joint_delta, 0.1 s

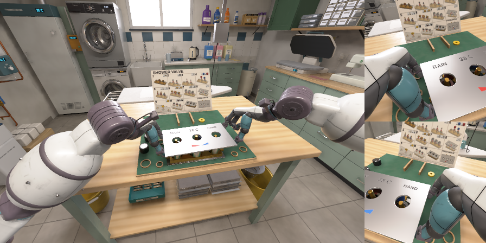R joints 94 80 -61 122 78 -52 52, 663 -299 112, -1 43 -90, 100 2 0, 53, tips 18 8 153, 20 108 154, 9 54 91. L joints 79 34 -44 127 42 -90 74, 660 -5 104, 0 -43 -90, -100 -1 0, 52, tips 19 -8 153, 20 -108 154, 9 -54 91. Torso joints 388. Base. Head -10 33. Camera 240 -16 479, 83 -14 -55, -17 -99 0

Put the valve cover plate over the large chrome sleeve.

R494503498513483503521499t503501500i502500500m500500500 L495504501499507511487499t503500500i502501500m500500500 B500500500 E500501
